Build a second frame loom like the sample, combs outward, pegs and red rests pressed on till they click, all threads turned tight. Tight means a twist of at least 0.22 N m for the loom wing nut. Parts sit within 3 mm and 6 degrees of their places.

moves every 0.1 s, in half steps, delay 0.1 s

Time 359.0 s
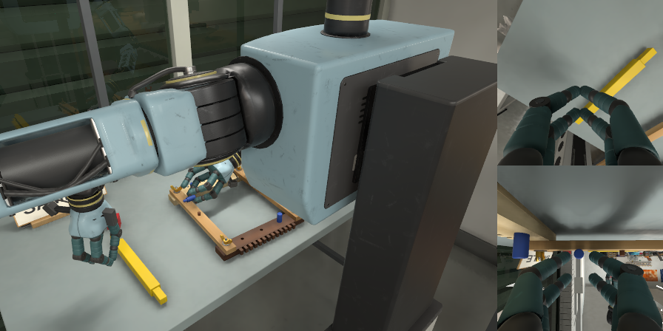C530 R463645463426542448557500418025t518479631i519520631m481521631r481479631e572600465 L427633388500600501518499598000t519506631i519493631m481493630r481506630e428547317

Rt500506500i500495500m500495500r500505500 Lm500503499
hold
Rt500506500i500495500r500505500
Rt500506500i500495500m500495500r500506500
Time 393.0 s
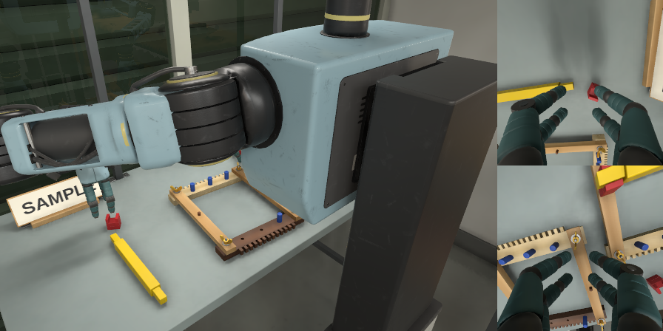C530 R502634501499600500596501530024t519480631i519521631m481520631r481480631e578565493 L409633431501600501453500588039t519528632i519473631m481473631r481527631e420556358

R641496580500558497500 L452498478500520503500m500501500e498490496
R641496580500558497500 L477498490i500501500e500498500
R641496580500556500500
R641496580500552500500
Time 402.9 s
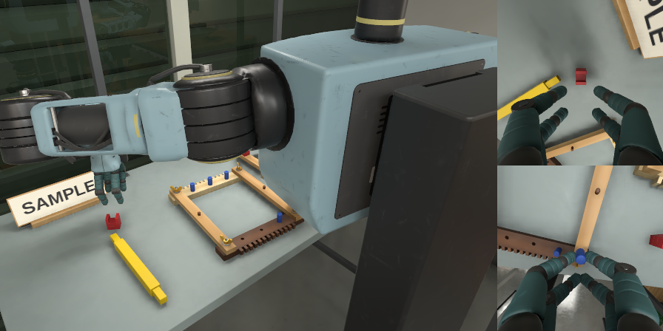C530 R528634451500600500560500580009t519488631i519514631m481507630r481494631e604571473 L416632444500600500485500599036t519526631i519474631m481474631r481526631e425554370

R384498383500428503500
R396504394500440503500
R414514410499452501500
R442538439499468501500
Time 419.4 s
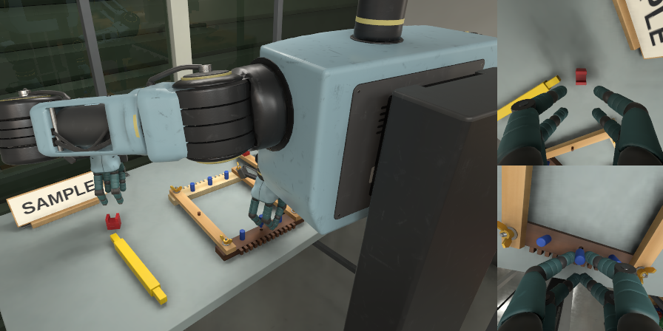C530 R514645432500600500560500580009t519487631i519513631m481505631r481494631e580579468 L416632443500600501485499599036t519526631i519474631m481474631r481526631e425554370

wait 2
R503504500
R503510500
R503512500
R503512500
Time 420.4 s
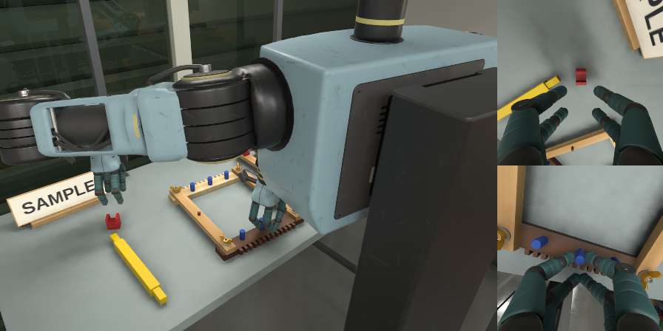C530 R514649433500600500560500580009t519487631i519513631m481505631r481494631e580580468 L416632443500600501485499599036t519526631i519474631m481474631r481526631e425554370

hold
R501504501499500499500t500506498i500489495m500488495r500511495
R501510501t500512495i500479490m500479489r500520489
R503514500t500519490i500470482m500471480r500529481
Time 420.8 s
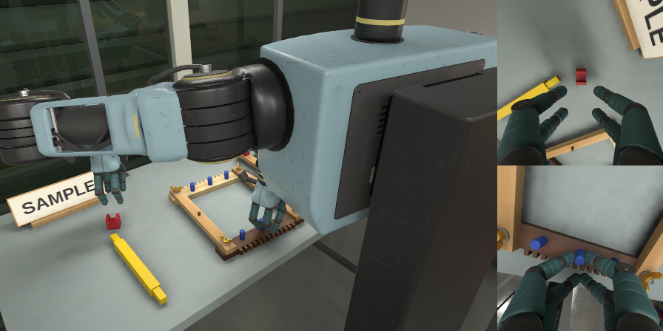C530 R514649433500600500560500580009t519487631i519512631m481505631r481494631e580580468 L416632443500600501485499599036t519526631i519474631m481474631r481526631e425554370

R503516500r500530480
R503516500m500471480
R503518500
hold
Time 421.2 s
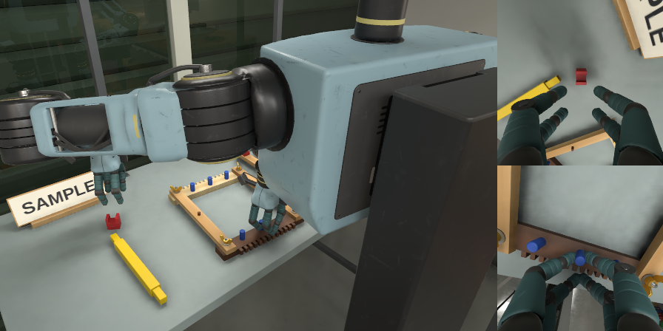C530 R514651433500600500560500580007t519488630i519512630m481504631r481494631e580580467 L416632443500600501485499599036t519526631i519474631m481474631r481526631e425554370

hold
R503506500
R503504500
R503500500
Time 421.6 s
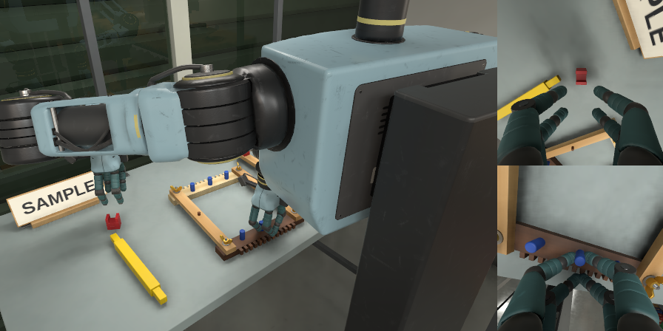C530 R514651433500600500560500580007t518488629i519512630m481504631r481494631e580580467 L416632443500600501485499599036t519526631i519474631m481474631r481526631e425554370

R503496500
hold
hold
hold
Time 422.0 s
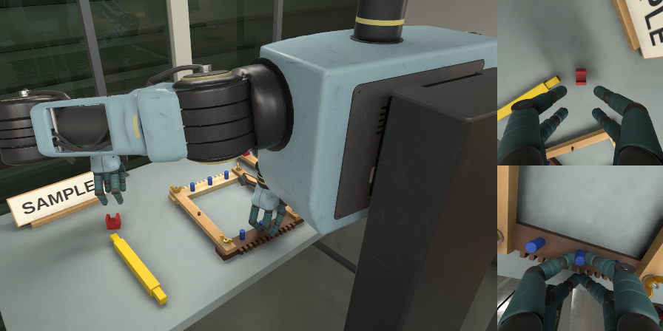C530 R514651433500600500560500580007t518488630i519512630m481504631r481494631e580580467 L416632443500600501485500599036t519526631i519474631m481474631r481526631e425554370

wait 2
Rt500514494i500477488m500478486r500523486
Rt500505498i500492497m500492496r500508496
Rt500499500i500501500m500501500r500499500
R501500499t500497500i500503500m500503500r500497500
Rt500495500i500505500m500505500r500495500
Rt500492501i500507500m500513500r500489500
Rt500494501
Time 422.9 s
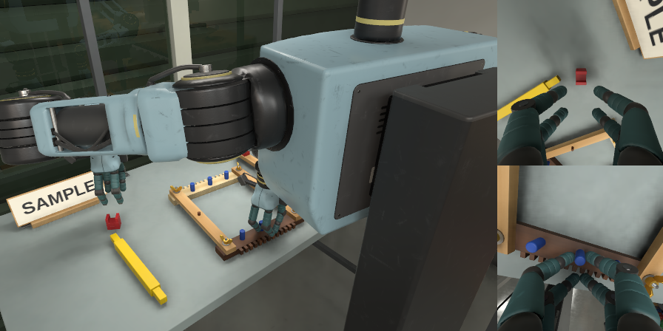C530 R514651433500600500560500580014t518485630i519515631m481507631r481491631e580580467 L416632443500600501485499599036t519526631i519474631m481474631r481526631e425554370

Rt500499501i500502500
R504496498r500496500 L503502500
R504482498t500501500 L504518501
R504464501t500494500i500506500m500507500r500493500 L504538501
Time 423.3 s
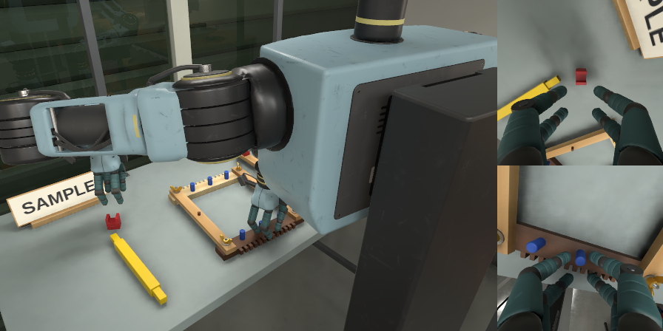C530 R514651433500600500560500580023t518481631i519520631m481519631r481481631e580580467 L416633444500600501485499599036t519526631i519474631m481474631r481526631e425555371

R507442507t500489500i500511500m500511500r500489500 L506562503
R518430519i500510500 L506572503499502501500
R539442544 L504554501
R563464574500498500500 L504528501
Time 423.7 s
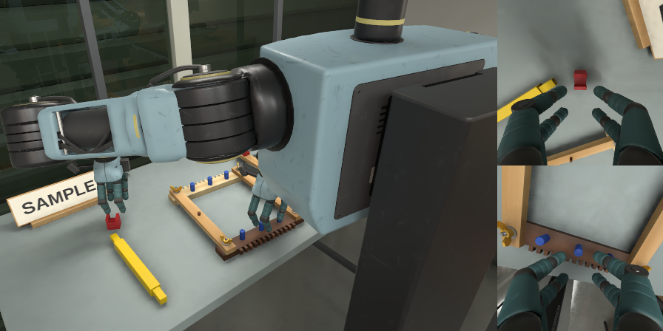C530 R515643434500600500560500580040t518472631i519528631m481527631r481473631e582577470 L416641444500600500485500599036t519526631i519474631m481474631r481526631e426558373

R587486601
R603494619
R610498628501498499500
R612500632
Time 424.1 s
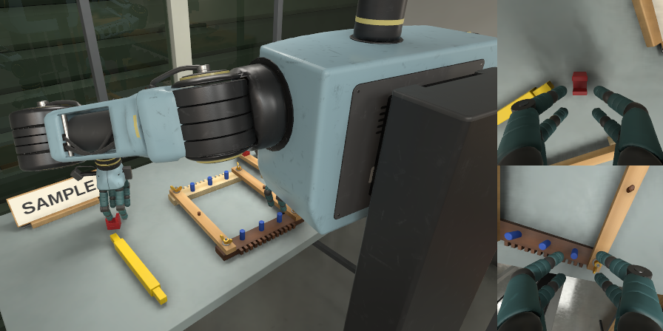C530 R527638449500600499560501580044t518470631i519530631m481530631r481470631e598570474 L417645444500600500486500599036t519526631i519474631m481474631r481526631e427560374

R612502632501498499500
R611502631
R606508624501498499500
R598518615
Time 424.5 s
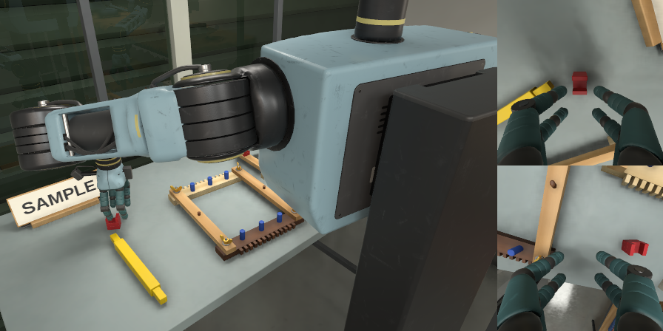C530 R546638472500600499559501581044t518470631i519530631m481530631r481470631e619562472 L417645444500600500486500599036t519526631i519474631m481474631r481526631e427560374

R578528590
R555532561 L501498499
R530524533
hold
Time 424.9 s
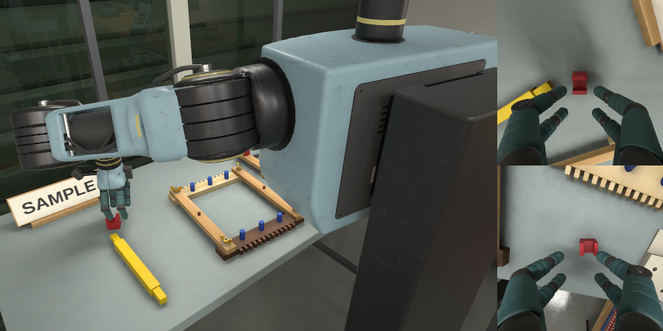C530 R560642489500600499558501581044t518470631i519530631m481530631r481470631e628559468 L417645444500600500486500599036t519526631i519474631m481474631r481526631e427560374

hold
hold
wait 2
R498498496
R497498497
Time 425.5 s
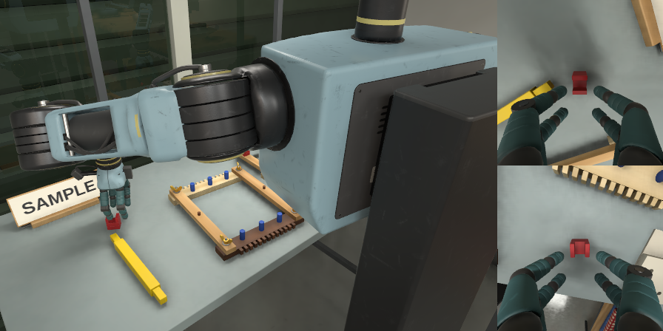C530 R561644491500600500558500581044t518470631i519530631m481530631r481470631e628559468 L417645444500600500486500599036t519526631i519474631m481474631r481526631e427560374

hold
hold
hold
R503508497 L500506497
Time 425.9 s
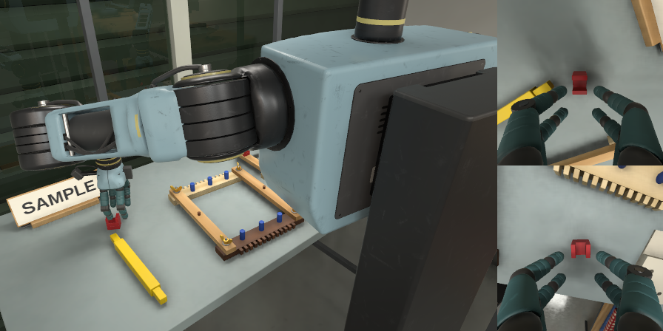C530 R561644490500600500558500581044t518470631i519530631m481530631r481470631e628559468 L417645444500600500486500599036t519526631i519474631m481474631r481526631e427560374

R503518497 L500518497
R503536497501498501500 L501534496
R503546497 L501546496500498500500
R503544497 L501544496
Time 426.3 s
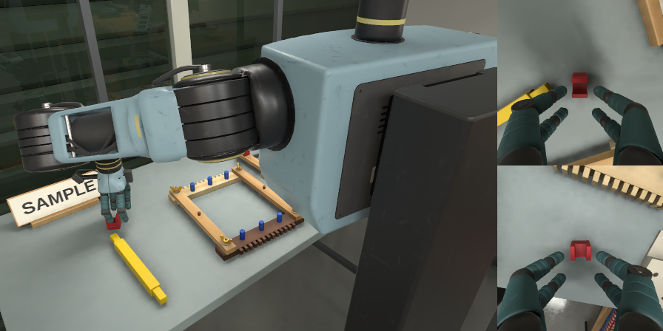C530 R561648490500600500558500582044t518470631i519530631m481530631r481470631e627560468 L417649444500600500486500599036t519526631i519474631m481474631r481526631e428561375

R503534497 L501534499
R501520499
L501508499
hold
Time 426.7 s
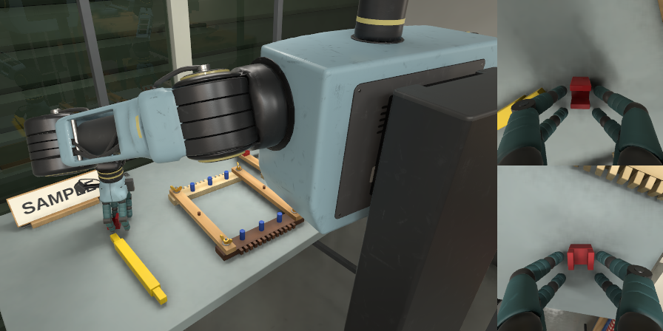C530 R561654490500600500557500582044t518470631i519530631m481530631r481470631e626563468 L417654444500600500485500599036t519526631i519474631m481474631r481526631e429564377

Rt500506500i500494500m500494500r500506500 Lt500495500i500505500m500506500r500495500
Rt500503499i500496499m500495499r500505499 L501498499t500489500i500511500m500512500r500489500
Rt500513496i500480495m500480494r500520494 Lt500489500i500511500r500489500
Rt500505500i500496500m500495500r500505500 Lt500493498i500511497m500512496r500489497
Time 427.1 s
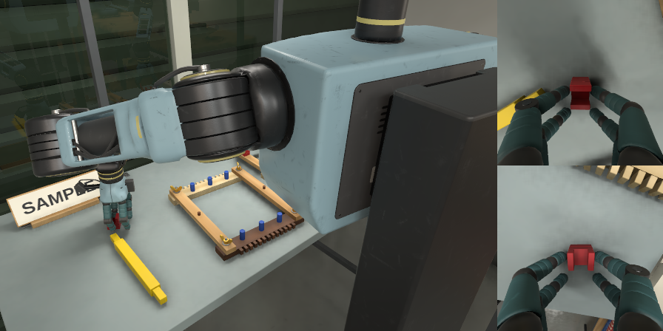C530 R561654490500600500557500582036t519474631i519526630m481526631r481474631e626563468 L417655444500600500485500599023t519519631i519480631m481481631r481520631e429564377

R501498499i500497501m500497501r500503501 Lt500484493i500526488m500525487r500475488
Rt500502500i500495499m500498500r500502500 Lt500475486i500539475m500535476r500465477
Rt500514495i500476491m500479491r500521492 Lt500476488i500537477m500527482r500472482
Rt500525489i500462479m500464479r500535480 Lt500476488i500538477m500523485r500476485
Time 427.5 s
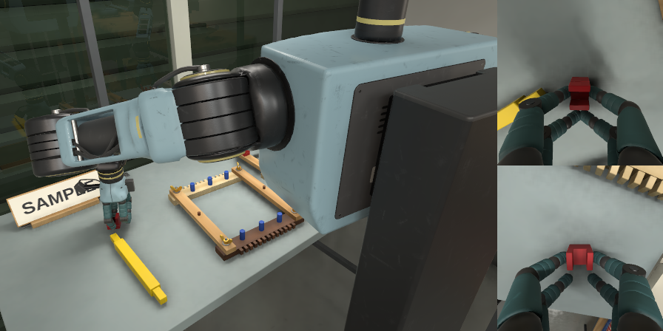C530 R561654490500600500557500582027t519478630i519521630m481514629r481486629e626563468 L417654444500600500485500599017t519516629i519483630m481496625r481506626e429564377

Rt500527487i500460476m500467479r500533479 Lr500477485
Rt500527488i500461477m500477486r500523485 Lt499477489i500537477
Rt500524490i500464481m500481489r500520488 Lm500522485r500477485
Rt500522492i500466483m500483491r500518490 Li500536479m500522486r500478486
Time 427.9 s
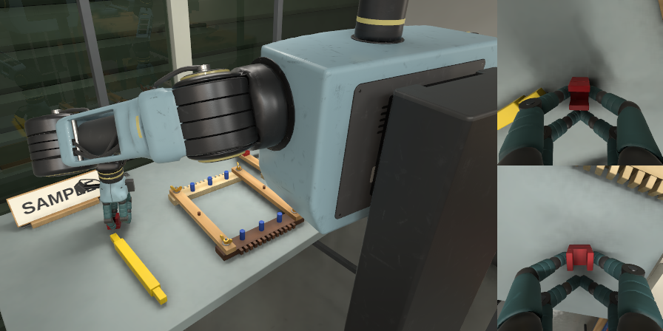C530 R561654490500600500557500582025t518479629i519520630m481505625r481495625e626563468 L417654444500600500485500599017t519516629i519483630m481496626r481506626e429564377

Rt500521492i500468484m500484491r500516491 Lt500478490
Rt500519493i500469486m500486492r500515492
Rt500518494i500470487m500487493r500514493 Lm500521486
R501492499t500526489i500460477m500478485r500523485 L501490499t501474487i500541473m500526481r500473481
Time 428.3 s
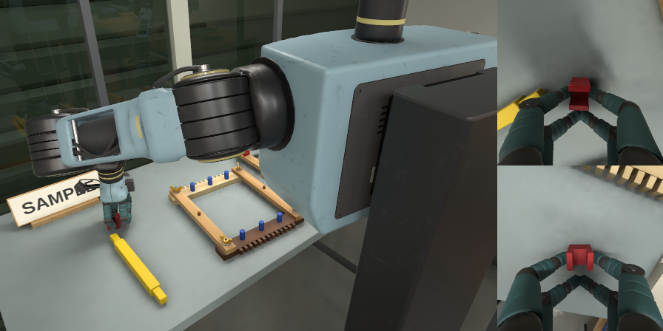C530 R561654490500600500557500582026t518479630i519521630m481505626r481494626e626563468 L417654444500600500485500599017t518516629i519483630m481496626r481506626e429564377

R501478499t500529486i500457472m500474481r500527480 L501474499t501473486i500542471m500527479r500472479
R500456497t500530485i500456471m500473480r500527479 L503448497500502500500t500473486m500528479
R499432499500498500500 L506422497r500472479
R487422496499488501500e506470505 L524418495500512500500
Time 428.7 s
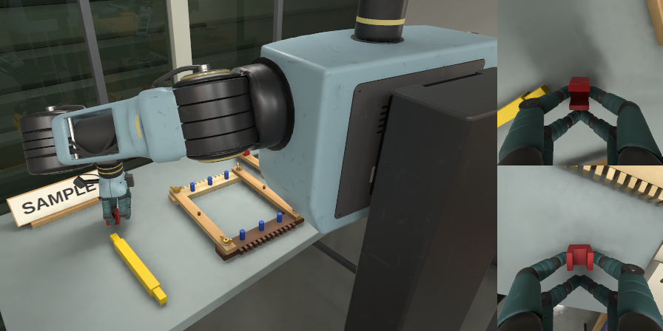C530 R561649490500600500557500582025t518479630i519520630m481504626r481495626e627562468 L417649444500600500486500599017t519516629i519483630m481496626r481506626e428563376

R469430493500472500500r500527480 L554434495500530500500
R438452484499448499500 L592462495500552500500
R404476477499422499500 L629484493499574499500
R376490473500402500500 L654494492499590499500
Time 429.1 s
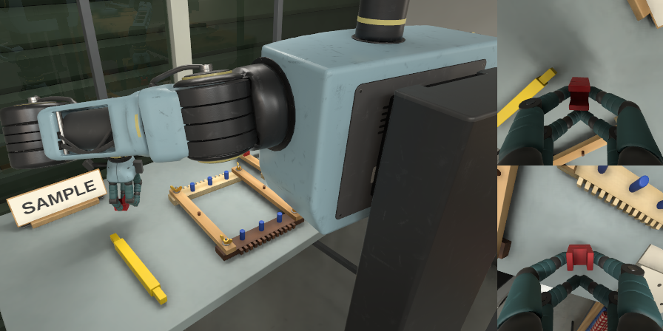C530 R555638489500600500541500591025t518479630i519520630m481504626r481495626e626558470 L427639444499600500505500600017t518516629i519483630m481496626r481506626e426557372

R358498468500390500500 L667498490499598499500e508498527
R357500467501390501500 L668502488500598497500e515502540
R365504466501394501500 L662504489500594497500
R390510472500410503500 L640512490500580497500
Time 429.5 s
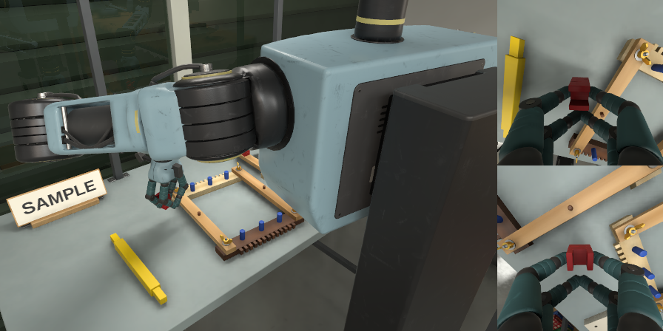C530 R531638484500600500479501598025t518479630i519520630m481504626r481495626e607562476 L454639443499600500557500582017t518516629i519483630m481496626r481506626e427557375

R421518479500432503500 L604520493500558497500
R453520487500458503500 L565522494501536499500
R478514494 L534516496
R493506496501492501500 L514506497500506500500
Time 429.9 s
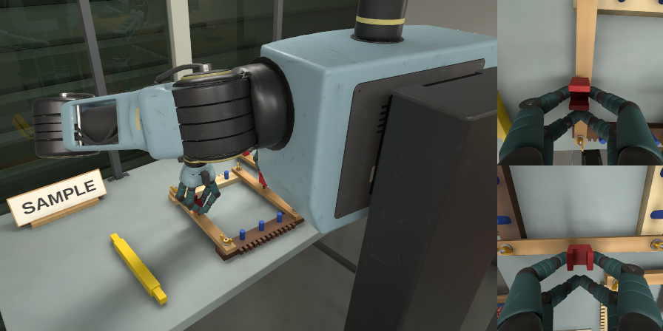C530 R518641481500600499444501583025t518479630i519520630m481504626r481495626e592564477 L471642442500600500581500559017t518516629i519483630m481496626r481506626e430559382

Li499542470
hold
hold
hold
hold
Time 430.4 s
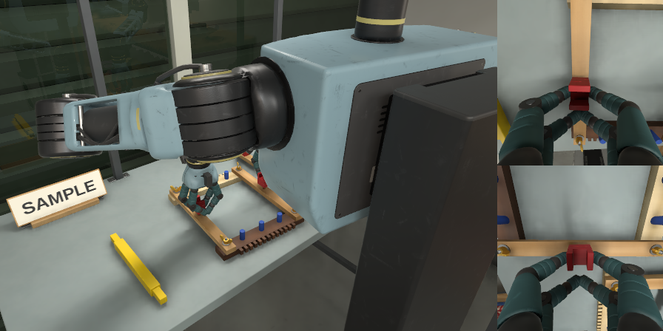C530 R517642480500600500442500581025t518479630i519520630m481504626r481495626e591564476 L472643442500600500582500558017t518516629i519483630m481496626r481506626e431560383

R503498500
hold
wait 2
R503500500 L501502499499500501500
R504502498503500500500 L501506499497498503500
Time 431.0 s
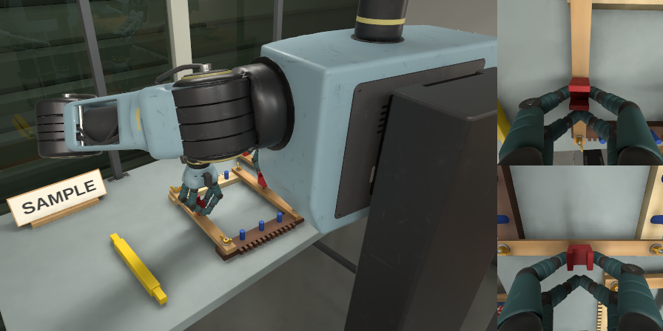C530 R517642481500600500442500582025t518479630i519520630m481504626r481495626e591564476 L472643442500600500582500558017t518516629i519483630m481496626r481506626e431560383

R504506498 L501508499
R503508497 L503510500
R501510499 L503510500i499543469
R500508497 L501510499i499543469
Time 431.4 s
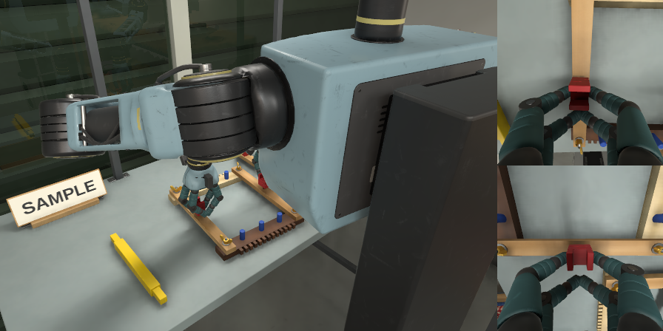C530 R518643481500600501442499582025t518479630i519520630m481504626r481495626e591565476 L472644442499600499581502559017t518516629i519483630m481496626r481506626e432561384

R501506499 Li499542469
Li499542469
Li499542469
Li499542470
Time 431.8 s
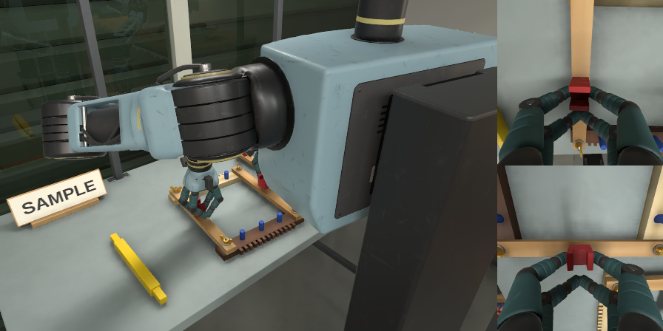C530 R518644481500600501442499582025t518479630i519520630m481504626r481495626e591565476 L472645442499600499581502559017t518516629i519483630m481496626r481506626e432561384

Li499542470
Li499542469
L501500499i499542469
Rt500529486i500456470 L501504499i499542469
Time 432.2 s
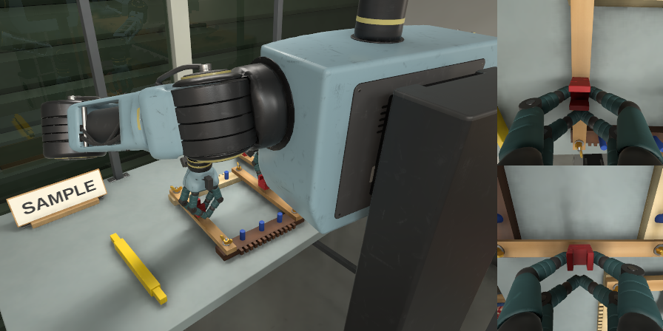C530 R518644481500600501442499582025t518479630i519520630m481504626r481495626e591565476 L472645442499600499581502559017t518516629i519483630m481496626r481506626e432561384

R501500499 L501510499i499542469
R501504499 L501514499i499542469
R500510497 L501516499i498542469
R500514497 L501516499i498542470
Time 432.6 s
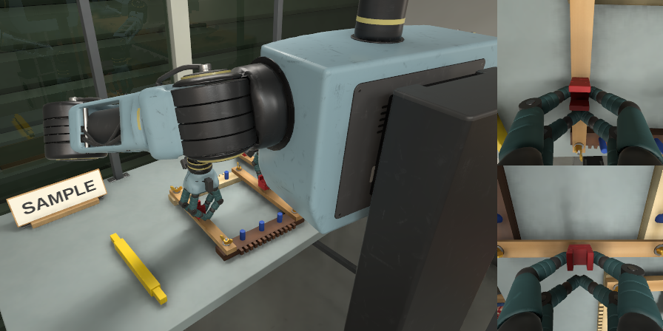C530 R518645481500600501442499582025t518479630i519520630m481504626r481495626e591565476 L472647442499600499581502559017t518516629i519483630m481496626r481506626e432562384

R500516497 L501520499i498542470
R500518500 L501522499499500501500i498542470
R500520500 L501524499t500472485i500541472
R500522500
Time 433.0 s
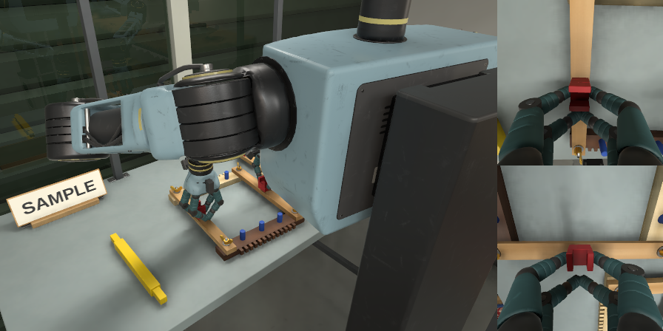C530 R518646481499600501442498582025t518479630i519520630m481504626r481495626e590566476 L472647442497600500581502559017t518516629i519483630m481496626r481506626e433562385

R500522500i500457472
hold
R500516497 L499514499497500497500
R499506499 L499506499
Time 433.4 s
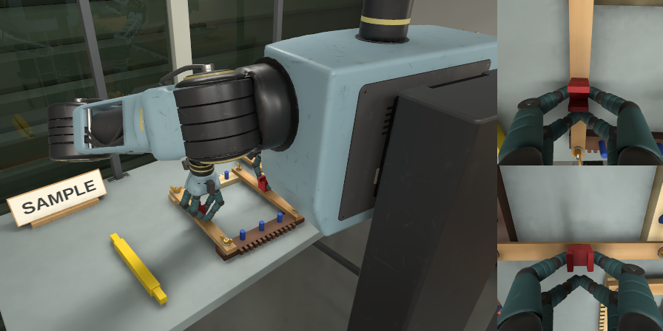C530 R518646481498600501442498582025t518480629i519520630m481504626r481495626e590566476 L472648442497600500581502559017t518515628i519482630m481496626r481506626e433563385

R499500499 L499500499
R499496499 L499496499
R500494497501500499500 L500494497
L500496497
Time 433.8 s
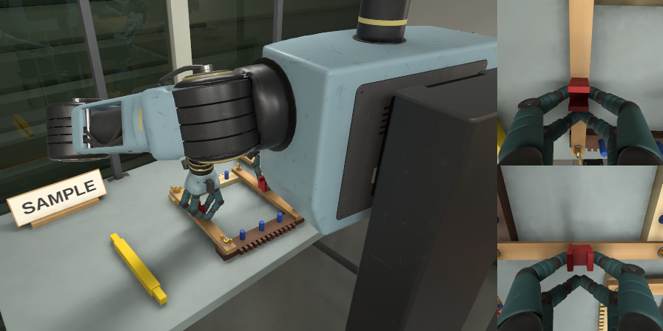C530 R518646481499600501442499582025t518480629i519520630m481504626r481495626e590566476 L472647442497600499581502559017t518515629i519482630m481496626r481506626e433563385

hold
hold
hold
R501496499
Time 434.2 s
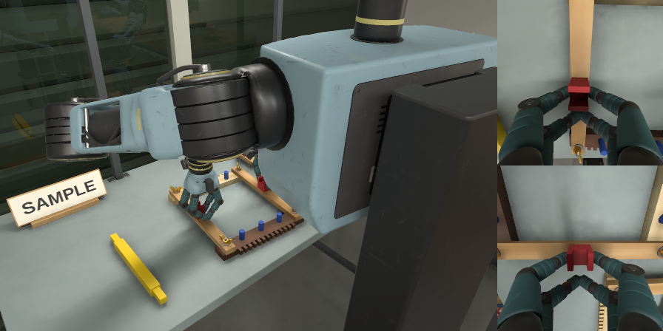C530 R518646481499600501442499582025t518480629i519521630m481504626r481495626e590566476 L472647442498600499581502559017t518515629i519482630m481496626r481506626e432562385

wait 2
R501498499
R501500499t500528487i500458474m500474481r500526481 L500500497t500475486i500541473m500526480r500473480
R504502498t500514495i500477491m500487492r500514492 L501502496t500487495i500522491m500514492r500486492
Rt500499500i500501500m500501500r500499500 Lt500501500i500499500m500499500r500501500
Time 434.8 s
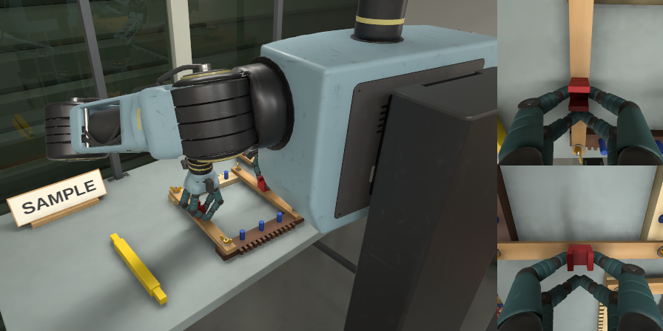C530 R518646481499600501442499582025t518480629i519521630m481505626r481495626e590566476 L472647442498600499581502559017t518515629i519482630m481496626r481506626e432562385

Rt500498500i500502500m500502500r500498500 Lt500502500i500498500m500498500r500502500
R501500499t500496500i500504500m500504500r500496500 Lt500504500i500496500m500496500r500504500
Rt500492500i500506499m500514502r500486502 Lt500506501i500494500m500489502r500510502
Rt500491501i500507500m500517504r500483503 Lt500508501m500486503r500512503
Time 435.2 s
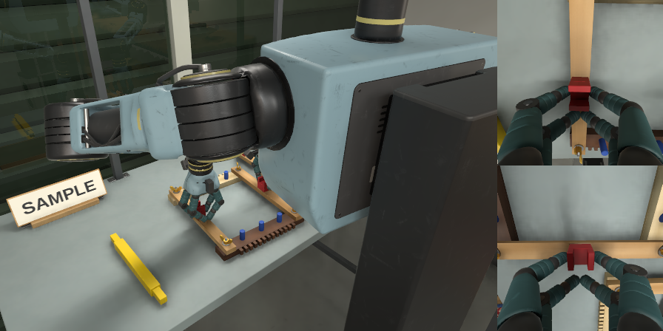C530 R518646481499600501442499582032t518476630i519525631m481508626r481491627e591566476 L472648442498600499581502559024t518519629i519479631m481492626r481509627e432562385

Rt500497501i500503500m500516504r500484503 Lt500504501i500498500m500487503r500512503
Rm500511503r500490503 Lt500501501m500491503r500509502
R501490499r500494502 L501488499m500494502
R501474499m500504501 L501474499t500502500i500498500m500494501r500505501
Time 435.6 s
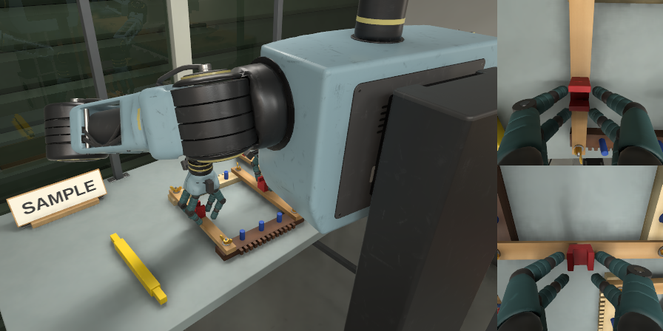C530 R518646481499600501442499582042t518471631i519529631m481525631r481474630e590566476 L472648442498600499581502559033t518524631i519475631m481479630r481522630e432563385

R504452504 L498450496r500504501
R509432511 L494430492t500502500
R522432529r500499500 L478428477501498499500m500498500
R536448552499498499500 L458448454
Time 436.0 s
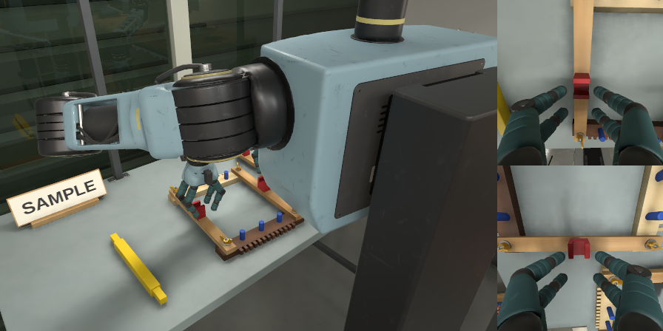C530 R519636483499600501442498581041t518472631i519529631m481528631r481472631e593562477 L470637441498600500581502559037t518527631i519474631m481474631r481526631e430558382

R542470563 L432472427500496497500r500501500
R539486558499500499500 L408488405499494499500
R527492538 L393496389499494499500e468472363
R514496518 L384500381500494500500e481468352
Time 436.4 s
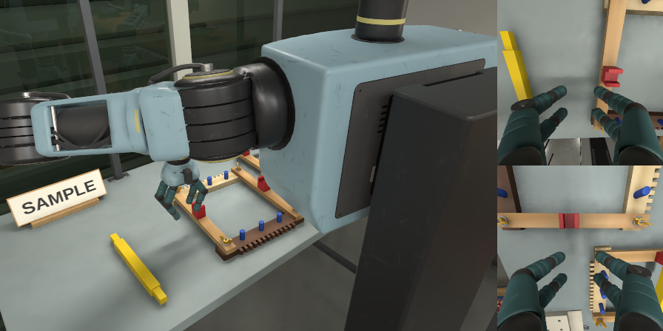C530 R525633492499600500442500581041t518472631i519529631m481528631r481472631e598559478 L459634429499600500579501561037t518527631i519474631m481473631r481527631e424555369

L392504384500494500500
R503500500500500500500 L402508397500494500500
R501500499 L427526420
L452546448
